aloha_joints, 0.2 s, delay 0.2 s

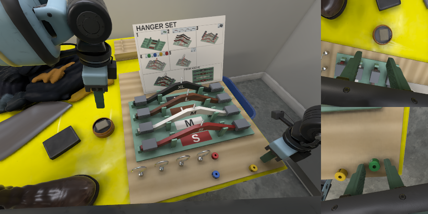R joints 119 82 -115 127 -106 71 26, 354 -387 37, -1 -1 -100, 37 -93 1, 37. L joints 129 31 -93 103 98 -103 -7, 479 160 225, -4 22 -98, 98 20 0, 48. Torso joints 387. Base. Head -2 52. Camera 197 -3 532, 61 -2 -79, -4 -100 0
[2.258, 0.539, -1.630, 1.797, 1.709, -1.794, -0.124, 0.44, 2.073, 1.431, -2.009, 2.218, -1.841, 1.242, 0.459, 0.34, 0.387, 0.000, 0.000, 0.000, -0.036, 0.909]

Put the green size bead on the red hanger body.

[2.258, 0.539, -1.630, 1.797, 1.709, -1.794, -0.124, 0.44, 2.053, 1.422, -2.015, 2.207, -1.859, 1.220, 0.465, 0.34, 0.387, 0.000, 0.000, 0.000, -0.035, 0.909]
